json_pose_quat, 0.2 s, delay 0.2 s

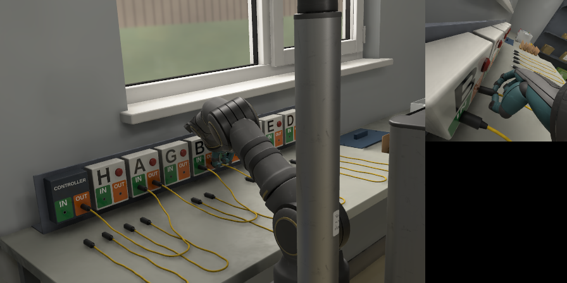R 604 -326 48, 40 -6 -91, -15 -99 0, 0, tips 12 32 89, 18 46 93, 6 38 52. Base. Camera -376 628 487, 70 -67 -25, -70 -71 -6
{"arm": {"position": [0.604, -0.326, 0.048], "rotation": [0.016, 0.975, -0.073, 0.208], "gripper": 0.000, "thumb": [0.012, 0.032, 0.089], "index": [0.018, 0.046, 0.093], "middle": [0.006, 0.038, 0.052]}, "base": [0.000, 0.000, 0.000]}

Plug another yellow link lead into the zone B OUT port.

{"arm": {"position": [0.613, -0.321, 0.047], "rotation": [0.015, 0.975, -0.068, 0.211], "thumb": [0.016, 0.041, 0.085], "index": [0.018, 0.033, 0.085]}, "base": [0.000, 0.000, 0.001]}
